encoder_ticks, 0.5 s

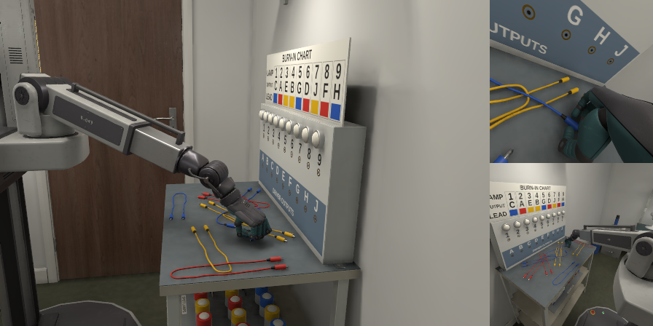R joints 34 71 135 8 -34 -4, 643 -356 0, 5 8 -100, 84 -55 0, 6, tips 18 30 104, 18 65 105, 6 36 87, -8 32 78, -18 32 70. Torso joints 700. Base. Camera 357 -1294 469, 26 94 -23, 97 -26 2
2432,2853,135,2138,1663,2006,6,18,30,104,18,65,105,6,36,87,-8,32,78,-18,32,70,700,0,0,2048

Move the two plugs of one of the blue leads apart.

2432,2840,140,2142,1677,2002,0,20,47,96,21,49,95,7,34,83,-8,31,74,-17,31,66,700,0,0,2048
